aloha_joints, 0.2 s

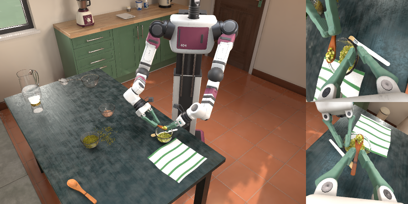R joints 13 19 92 64 -74 121, 491 -182 95, 38 71 -60, 88 -47 0, 8. L joints 46 -9 13 -122 55 -128, 475 -116 49, 0 -75 -67, -93 25 -28, 3. Torso joints 810. Camera 1538 -83 963, -82 -9 -57, -10 99 -1
[0.798, -0.156, 0.228, -2.137, 0.953, -2.242, 0.03, 0.222, 0.323, 1.605, 1.112, -1.295, 2.118, 0.08, 0.810]

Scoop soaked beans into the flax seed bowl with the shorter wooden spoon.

[0.791, -0.157, 0.244, -2.144, 0.957, -2.237, 0.00, 0.176, 0.361, 1.649, 1.138, -1.273, 2.136, 0.05, 0.810]
